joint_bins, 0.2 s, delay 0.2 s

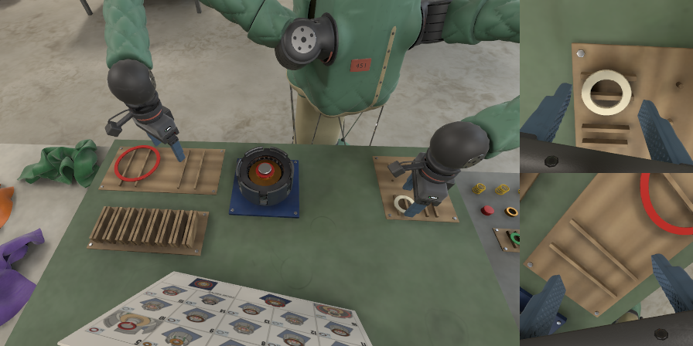R joints 43 133 -52 126 116 -72 50, 338 -697 112, 0 1 -100, -78 -63 -1, 88. L joints 112 17 -106 111 -73 74 -30, 617 -120 42, 0 0 -100, -88 48 0, 69. Torso joints 476. Camera 839 -536 629, -56 10 -82, 24 97 -5

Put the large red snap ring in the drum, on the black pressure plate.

135 127 111 116 125 130 98 205 128 128 128 128 128 128 128 159 128
